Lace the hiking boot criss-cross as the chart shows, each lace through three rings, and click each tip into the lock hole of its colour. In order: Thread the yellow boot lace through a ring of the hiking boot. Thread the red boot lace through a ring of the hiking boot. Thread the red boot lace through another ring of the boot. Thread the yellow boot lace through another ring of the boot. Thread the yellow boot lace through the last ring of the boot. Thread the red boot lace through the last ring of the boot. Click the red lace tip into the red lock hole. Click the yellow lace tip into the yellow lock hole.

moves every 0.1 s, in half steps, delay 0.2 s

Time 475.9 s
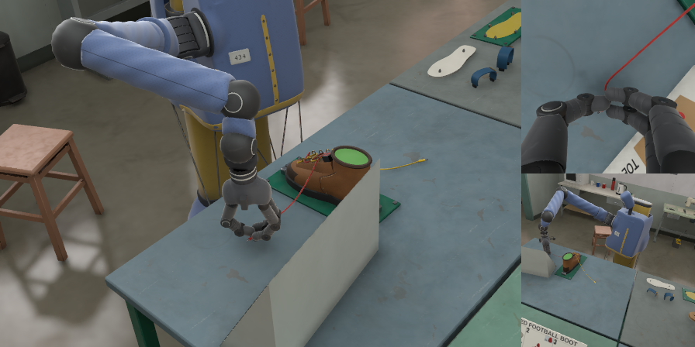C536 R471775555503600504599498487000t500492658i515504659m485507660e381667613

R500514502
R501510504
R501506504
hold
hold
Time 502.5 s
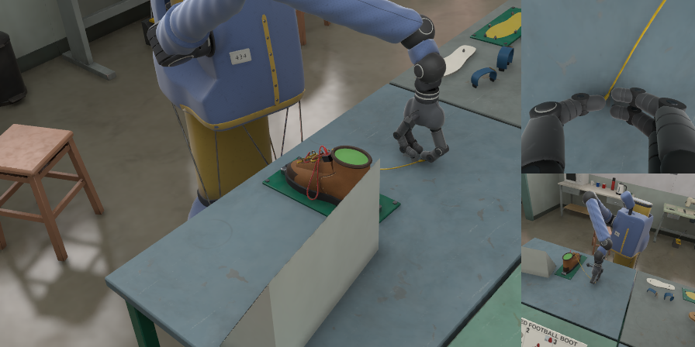C536 R580777626495600499431497572007t500484659i515514660m485514660e482645646

R499512502
hold
R500498500
hold
hold
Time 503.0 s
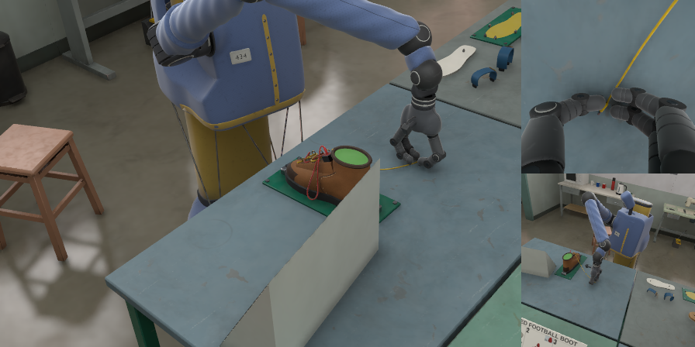C536 R580780626495600499430497572007t500484659i515514660m485514660e482647644

Ri500500501
hold
R500500502i500499501
hold
hold
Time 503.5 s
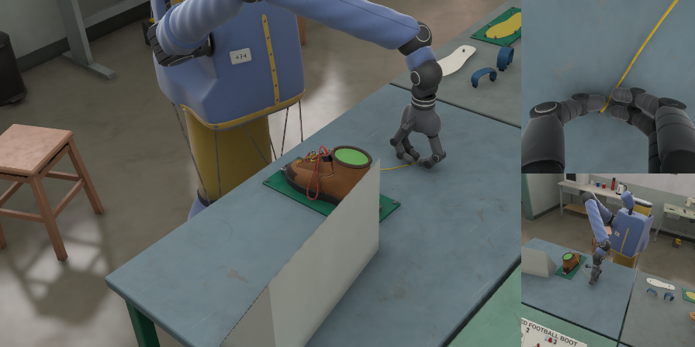C536 R580780626495600499431497572007t500484659i515514660m485514660e482647644

hold
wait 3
Rt500505500i500495500m500495500
hold
Rt500505500i500499500m500495500
Rt500504500i500501500m500495500
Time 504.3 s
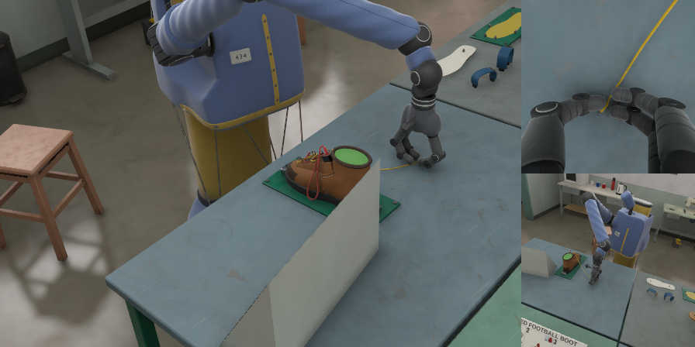C536 R580780626495600499431497572002t500488659i515513660m485511660e482647645

R502500501t500504500i500501500m500495500
R500498502t500504500m500495500
Rt500502498i500497499m500497498
R500500502t500503498i500496499m500496498
hold
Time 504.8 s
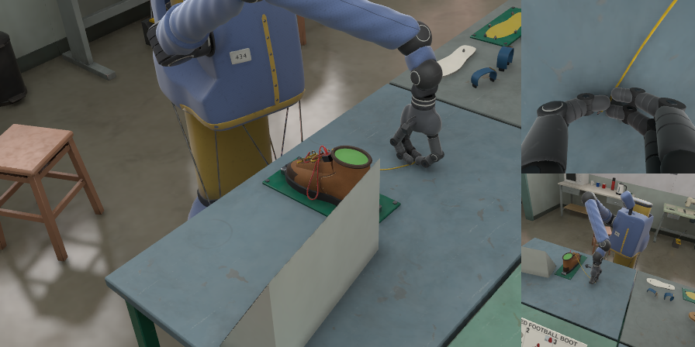C536 R580780626495600499431497572000t500492659i515513660m485507661e482647645

Rt500503498
hold
hold
R500494502
R500488502
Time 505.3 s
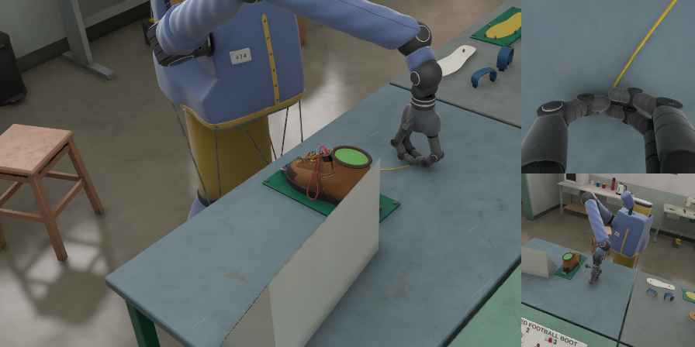C536 R580780626495600499430497572000t500492659i515510659m485507661e482647644

R500480502
R501474504
R501466504
R500462502
R500472502
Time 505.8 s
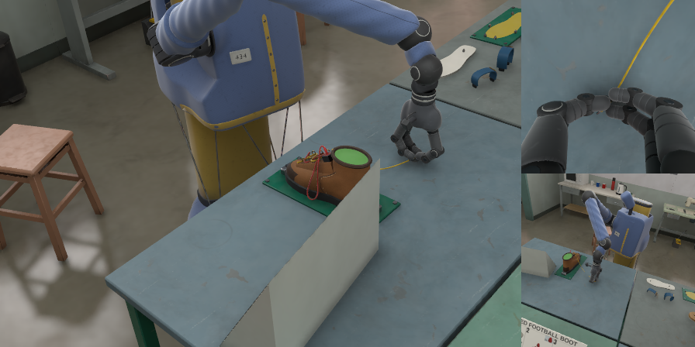C536 R580775626495600499430498572000t500492659i515510659m485507661e481644646

hold
hold
hold
hold
hold
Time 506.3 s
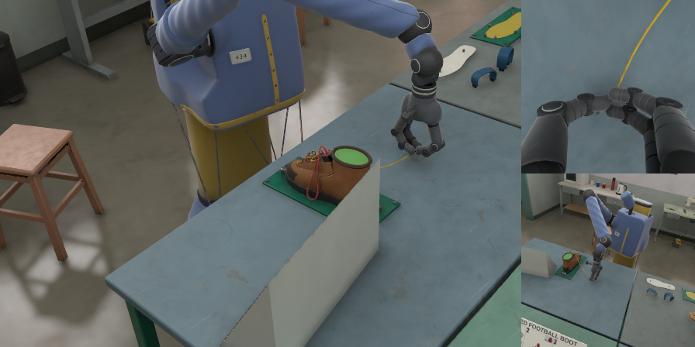C536 R580771626495600499431497572000t500492659i515510659m485507661e480642647

hold
hold
hold
hold
hold
